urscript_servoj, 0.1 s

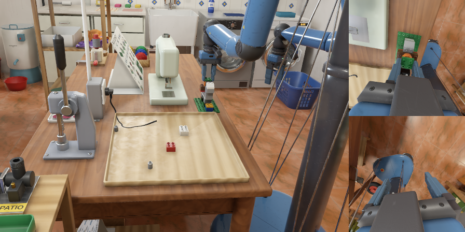R joints 2 -29 121 0 -91 -2, 253 -222 881, 0 0 -100, 0 -100 0, 94. L joints -25 5 93 0 -98 -12, 432 51 895, 0 0 -100, -61 -79 0, 31. Torso joints 805. Base. Camera -458 1115 1353, 65 -63 -43, -68 -73 4
servoj([0.0377, -0.5128, 2.1051, 0.0000, -1.5920, -0.0377]) # right
rq_move(0) # right
servoj([-0.4387, 0.0885, 1.6193, -0.0010, -1.7066, -0.2176]) # left
rq_move(171) # left
set_torso([0.805])
set_base([0.000, 0.000, 0.0000])

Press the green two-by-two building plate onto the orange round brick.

servoj([0.0386, -0.5123, 2.1046, 0.0002, -1.5922, -0.0386]) # right
servoj([-0.4389, 0.0888, 1.6022, -0.0010, -1.6893, -0.2173]) # left
rq_move(202) # left
